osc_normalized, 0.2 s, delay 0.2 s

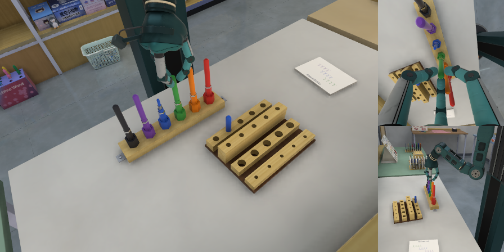R 322 -200 170, 0 0 -100, -62 78 0, 17, tips 0 -16 152, 15 9 152, -14 8 152. Camera 746 -411 546, -56 31 -77, 59 80 -11

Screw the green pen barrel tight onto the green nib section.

[-0.002, 0.005, 0.001, 0.013, 0.008, -0.256, 1.00, 0.000, 0.073, -0.031, -0.085, -0.050, -0.043, 0.083, -0.048, -0.044]
